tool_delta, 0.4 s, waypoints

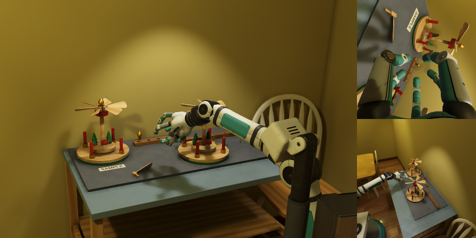R -48 594 1546, -68 55 48, 8 -60 79, 53, tips 0 -35 146, 33 -11 147, 20 28 147, -20 28 147, -33 -11 147. Base. Camera 772, 1 33 95, 100 -2 0

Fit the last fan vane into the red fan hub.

R465430568544502498501t500499500i499501500m500499500r499500500l501500500 B500500500
